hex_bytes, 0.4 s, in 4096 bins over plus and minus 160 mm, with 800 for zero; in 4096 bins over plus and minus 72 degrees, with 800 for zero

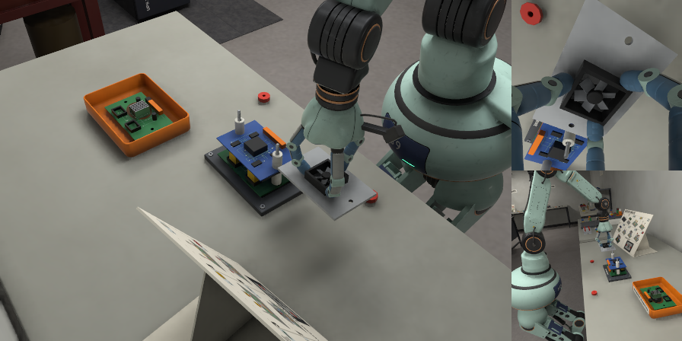R 110 611 609, -1 100 -1, -81 -1 -59, 51, tips 0 -33 145, 30 16 146, -30 15 146. Base. Camera 732, 0 70 71, 100 0 0

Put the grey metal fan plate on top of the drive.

3DA85360C800800800BEA800800800800800800800800800800800800
